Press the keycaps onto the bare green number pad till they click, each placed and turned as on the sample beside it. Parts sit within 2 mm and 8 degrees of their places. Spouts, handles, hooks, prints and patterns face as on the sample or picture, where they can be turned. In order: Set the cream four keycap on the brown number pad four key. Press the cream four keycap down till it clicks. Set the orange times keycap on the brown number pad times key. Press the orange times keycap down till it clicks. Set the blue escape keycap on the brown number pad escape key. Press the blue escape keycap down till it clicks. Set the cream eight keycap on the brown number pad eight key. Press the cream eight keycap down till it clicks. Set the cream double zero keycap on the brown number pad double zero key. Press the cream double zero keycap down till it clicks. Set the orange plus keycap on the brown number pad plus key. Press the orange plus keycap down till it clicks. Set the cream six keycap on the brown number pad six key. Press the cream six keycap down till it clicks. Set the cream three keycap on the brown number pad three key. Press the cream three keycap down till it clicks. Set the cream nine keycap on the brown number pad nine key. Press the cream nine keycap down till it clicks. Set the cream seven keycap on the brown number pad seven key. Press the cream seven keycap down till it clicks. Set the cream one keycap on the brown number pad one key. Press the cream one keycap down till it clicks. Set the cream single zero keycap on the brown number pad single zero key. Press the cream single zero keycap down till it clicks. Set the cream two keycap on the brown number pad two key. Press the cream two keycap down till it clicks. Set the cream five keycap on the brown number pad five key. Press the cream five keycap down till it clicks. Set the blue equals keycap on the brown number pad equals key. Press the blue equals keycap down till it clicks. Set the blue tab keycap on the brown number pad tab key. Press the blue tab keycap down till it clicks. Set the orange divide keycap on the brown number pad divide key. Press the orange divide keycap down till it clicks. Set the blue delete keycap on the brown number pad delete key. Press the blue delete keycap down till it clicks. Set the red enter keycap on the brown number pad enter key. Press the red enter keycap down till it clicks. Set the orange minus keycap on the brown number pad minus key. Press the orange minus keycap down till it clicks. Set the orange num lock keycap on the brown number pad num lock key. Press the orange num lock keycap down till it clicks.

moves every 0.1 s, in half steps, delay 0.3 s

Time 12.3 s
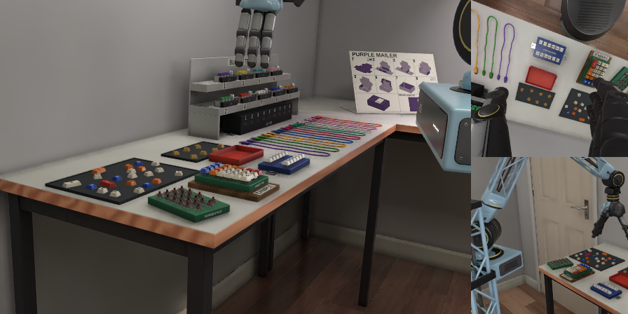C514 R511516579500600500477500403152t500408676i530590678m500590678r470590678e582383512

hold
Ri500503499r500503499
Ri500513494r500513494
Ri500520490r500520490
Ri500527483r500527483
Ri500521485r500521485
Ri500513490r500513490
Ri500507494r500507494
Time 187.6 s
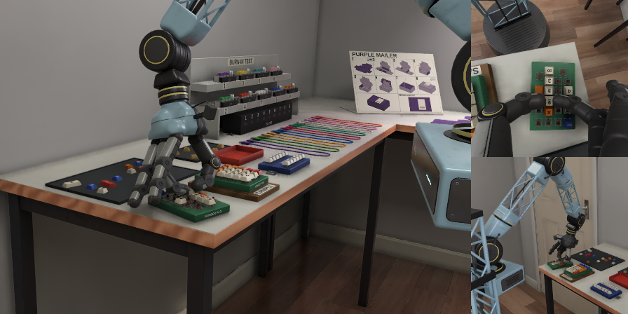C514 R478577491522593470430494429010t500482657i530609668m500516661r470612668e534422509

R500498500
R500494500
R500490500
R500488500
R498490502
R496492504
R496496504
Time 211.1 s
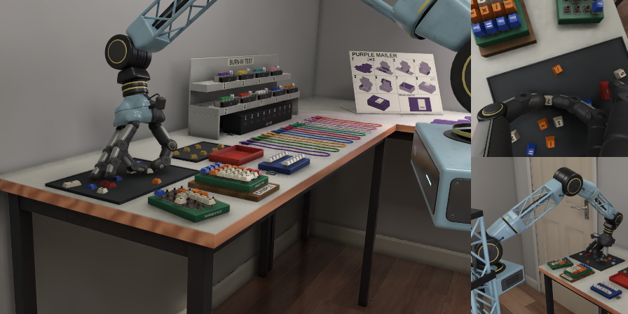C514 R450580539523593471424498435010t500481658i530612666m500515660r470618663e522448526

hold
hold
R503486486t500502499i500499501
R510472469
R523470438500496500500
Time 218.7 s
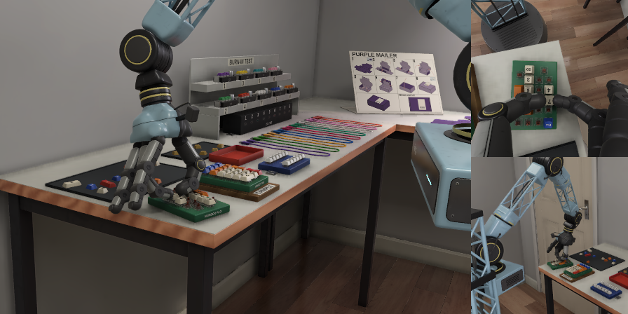C514 R471577484524593471430496429010t500482657i530610668m500516661r470612667e529424505

hold
hold
hold
R502502500
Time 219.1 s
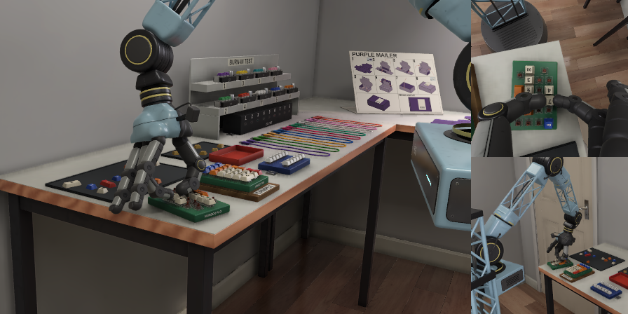C514 R471577484524593471430496429010t500482657i530610668m500516661r470612667e529424505

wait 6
R502498500
R502494500
R500490500
R498488500
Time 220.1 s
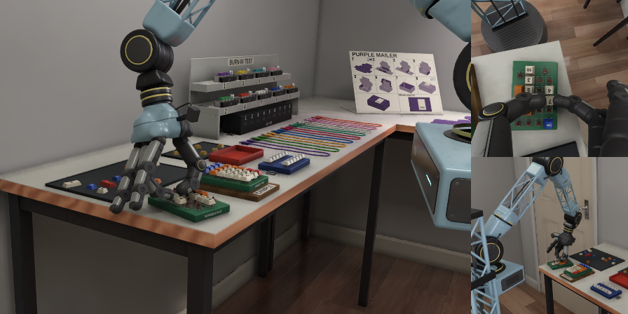C514 R471577484524593471430496429010t500482657i530610668m500516661r470612667e529424505

R496490502
R496492504
hold
hold
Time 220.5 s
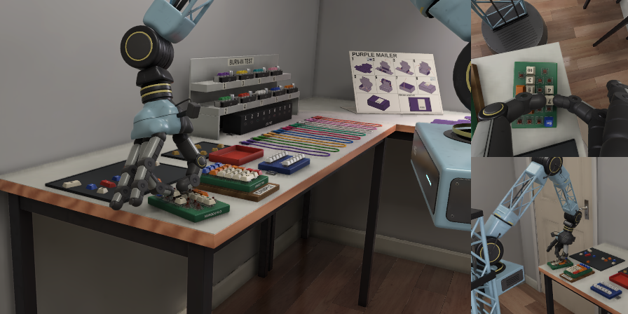C514 R471575484524593471430496429010t500482657i530610668m500516661r470612667e530423505

hold
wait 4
R500506498498500502500
R502512498496502502500
R502514498496502502500
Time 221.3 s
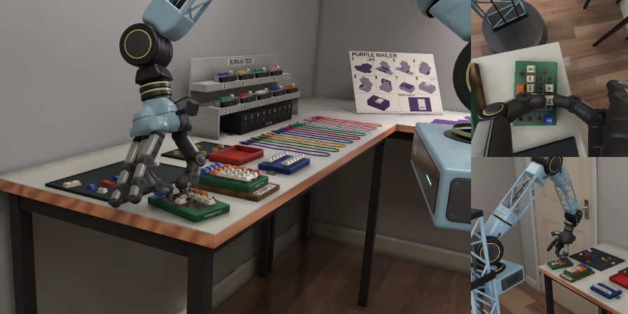C514 R471574485524593471430496429010t500482657i530610668m500516661r470612667e530423505

R500510500
R500506500
R500504500
hold
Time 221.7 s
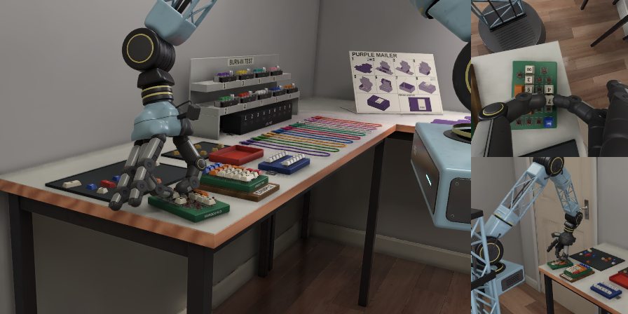C514 R471577484522592469429494430010t500482657i530610668m500516661r470612667e530424506

hold
hold
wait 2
R502502500
R504502500
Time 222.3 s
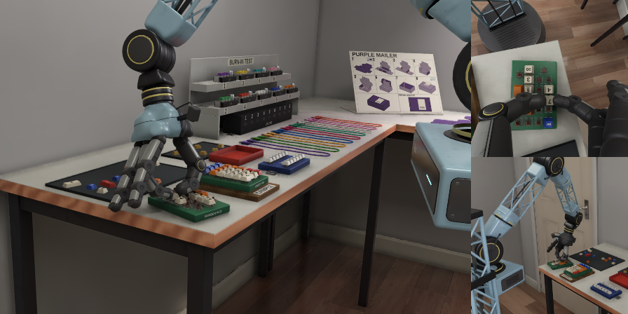C514 R471577484522593469429494430010t500482657i530610668m500516661r470612667e530424506

hold
Rt500501500i500499500m500495497
hold
hold
hold
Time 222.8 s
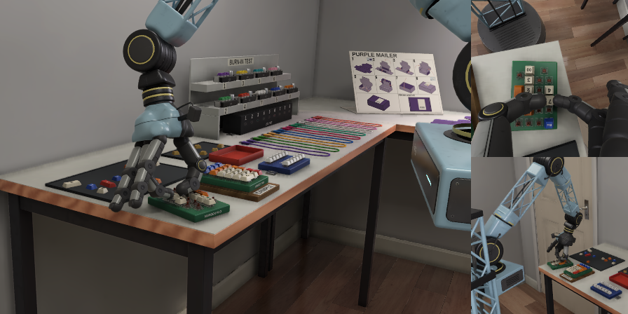C514 R471577484522593469429494430010t500482657i530610668m500516661r470612667e530424506

R502502498
hold
hold
hold
